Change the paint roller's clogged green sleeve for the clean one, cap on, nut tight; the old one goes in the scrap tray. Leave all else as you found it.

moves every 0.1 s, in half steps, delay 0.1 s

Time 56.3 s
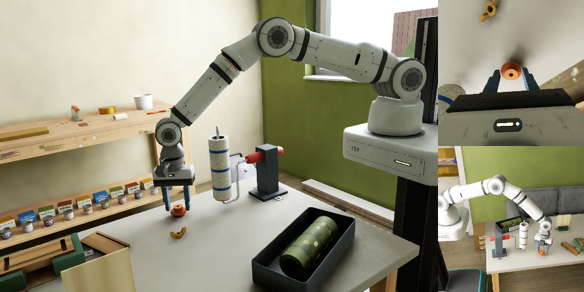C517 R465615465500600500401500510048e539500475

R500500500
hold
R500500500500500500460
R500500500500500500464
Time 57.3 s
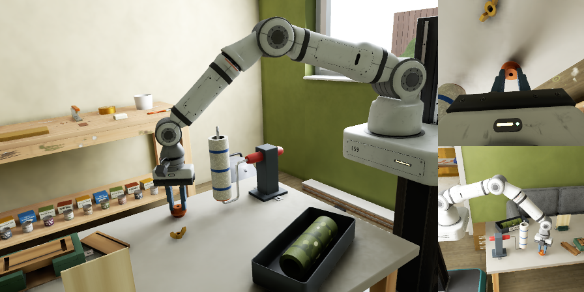C517 R465612465500600500401500510025e540497475

R509398501
R513386502
R521386502
R527386503
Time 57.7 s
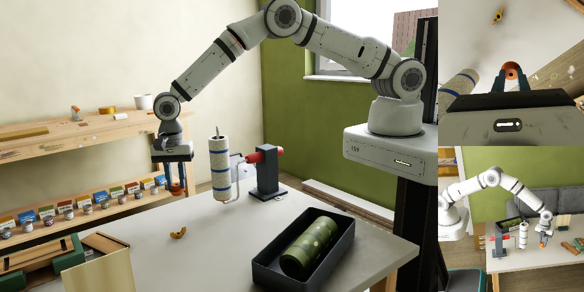C517 R467591465500600500401500510025e548482476

R533388505
R540392505
R547396505
R556400506
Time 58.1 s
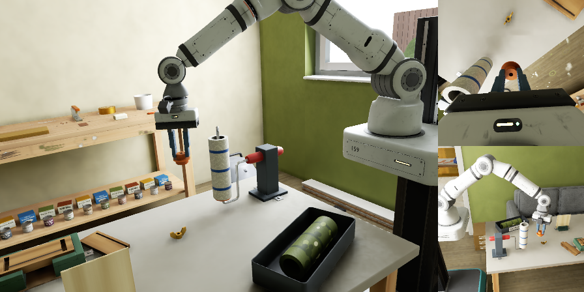C517 R474569466500600500401500510025e559467478

R562404508
R573410510
R577422511
R574450512
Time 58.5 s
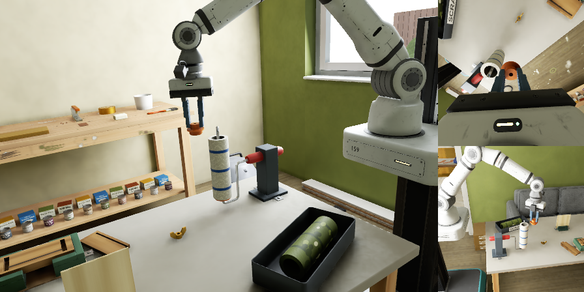C517 R487550467500600500401500510025e575453480

R562480508
R538510504
R516526501
R503524499
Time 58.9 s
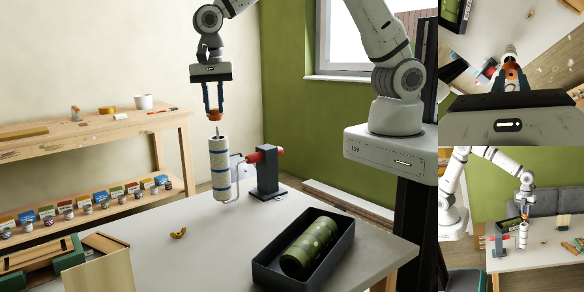C517 R498547468500600500401500510025e581448481

R500512500
hold
hold
R499506502
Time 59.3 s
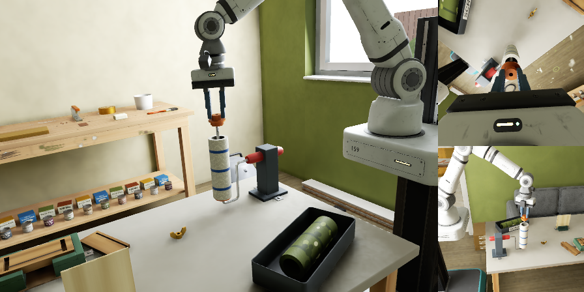C517 R498549468500600500401500510025e581449481

R499514502
R500526500
R500534500
R500540500
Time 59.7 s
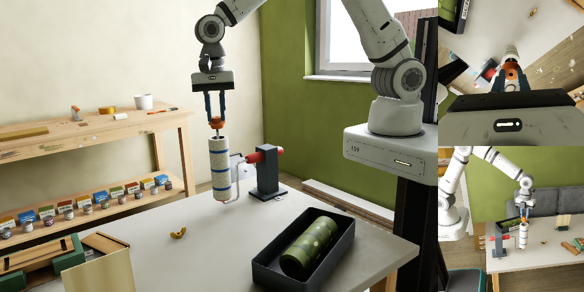C517 R498553468500600500401500510025e579450481

R500542500
R500536500
R500528500
R502518501
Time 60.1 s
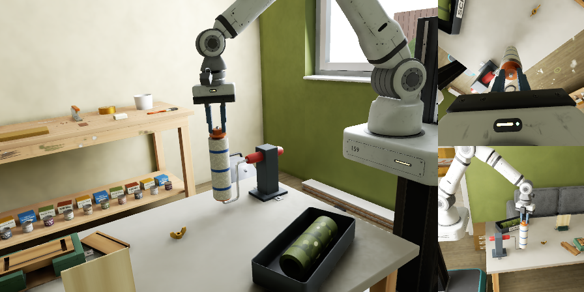C517 R498560468500600500401500510025e576452480

R500512500500500500500
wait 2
R500504500
R500502500500500500511
hold
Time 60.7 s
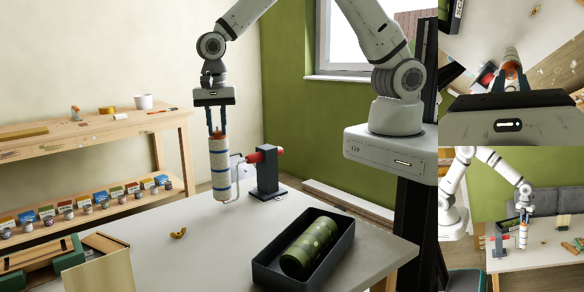C517 R498561468500600500401500510025e576452480

hold
hold
R500494500
R502476501
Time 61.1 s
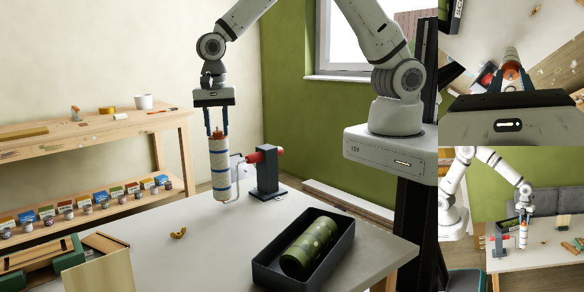C517 R498561468500600500401500510036e576452480

R498456499
R492452490500502500500
R480464477500508500503
R459496453500514500500
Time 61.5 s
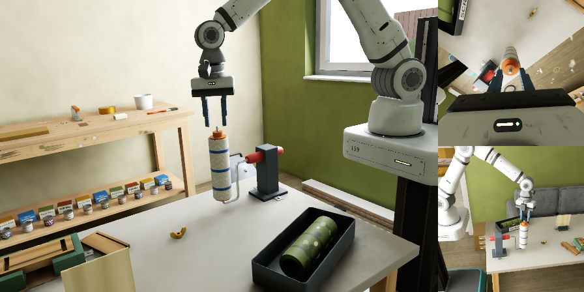C517 R496553466500600500401500513036e578451480

R441524434500516500500
R433550424500518500500
R437566426500520500500
R441578434500522500500
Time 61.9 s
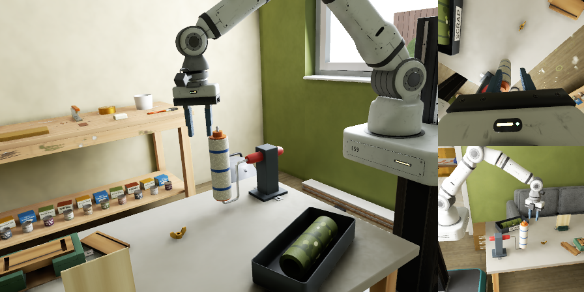C517 R484562453501600500403500525039e565462472

R445586439499522502500
R450594445499520502500
R456600451499520502500
R465604459499522502500
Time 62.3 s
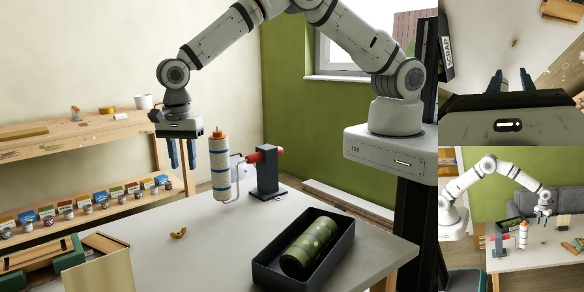C517 R473580441501600500408500539039e553479465

R470610465499522502500
R478612475499520502500
R485612483500520500500
R492594490500514500500
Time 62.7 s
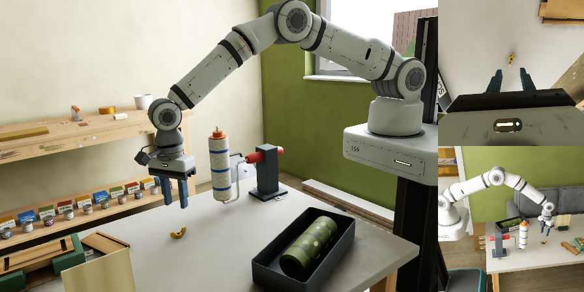C517 R468603436501600500415500552039e545496460

R498568496499510502500
R500534500
hold
hold
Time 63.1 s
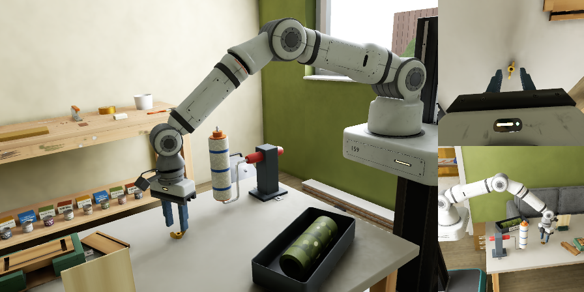C517 R468612435500600500417500556039e543502459

R500500500
R500502500
R502514501
R501526503
R501534503
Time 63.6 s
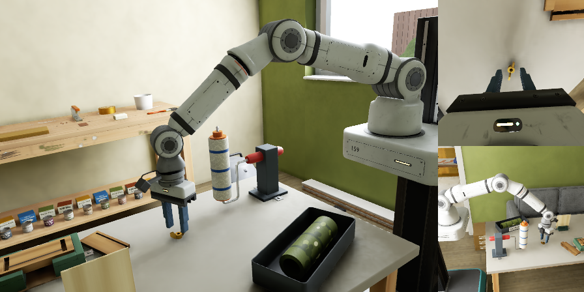C517 R468615435500600500417500556039e542504459

R499530502
R500520500
hold
hold
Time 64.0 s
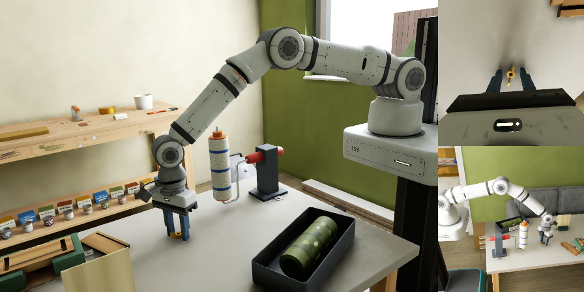C517 R468619436500600500417500556039e541507459

R500498500500500500461
hold
hold
hold
hold
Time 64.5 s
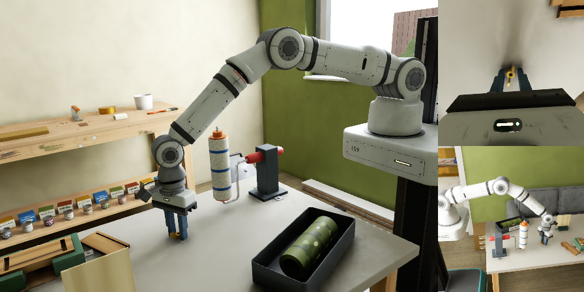C517 R468619436500600500417500556019e541507459

hold
hold
hold
R502476501500496500500
R502448501500494500500
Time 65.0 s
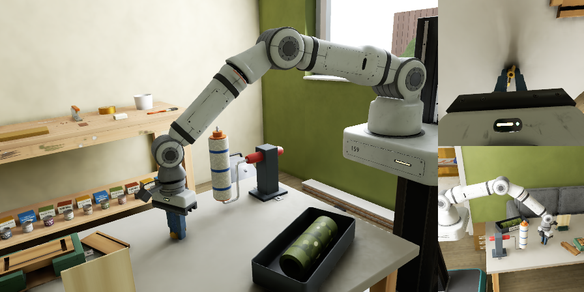C517 R468618436500600500417500555016e541506459

R505412503500486500500
R509394508501478498500
R513382516500474500500
R519382522500474500500
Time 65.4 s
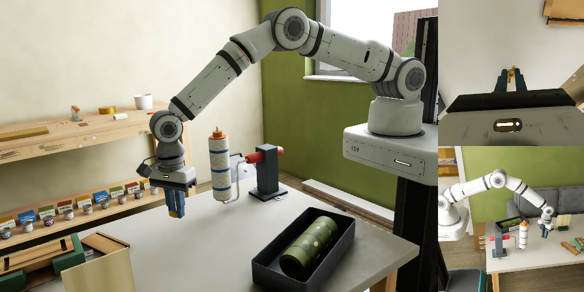C517 R469598437500600500410500544016e546492461

R526386530500474500500
R531390536501474498500
R539396543501474498500
R544400549501474498500
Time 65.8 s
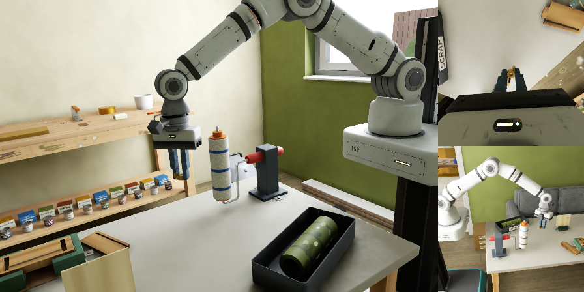C517 R476576444500600500404500526016e556474467

R551408556500474500500
R554414563500474500500
R559422569501474498500
R563432571501474498500
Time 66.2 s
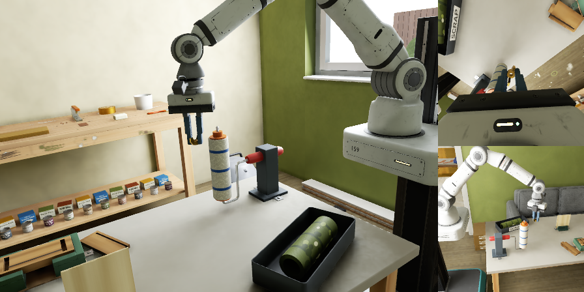C517 R487558456500600500400500508016e569458475

R562450569501476498500
R555470561501480498500
R535498541501486498500
R515518520
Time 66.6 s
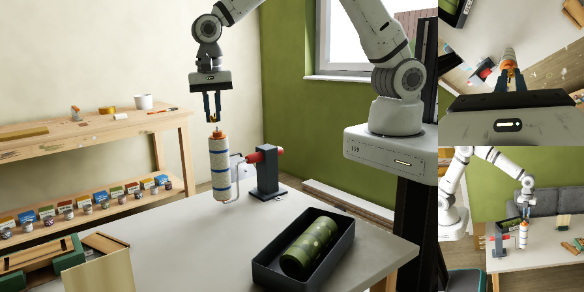C517 R498551468500600500400500494016e579450481

R504520505500498500500
hold
hold
hold
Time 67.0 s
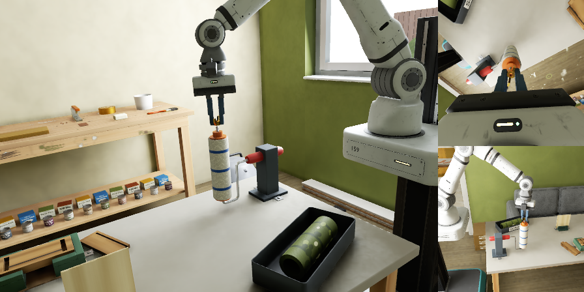C517 R498554469500600500400500493016e579450481

R499506497
R499514497
R501518498
R500518500500506500500
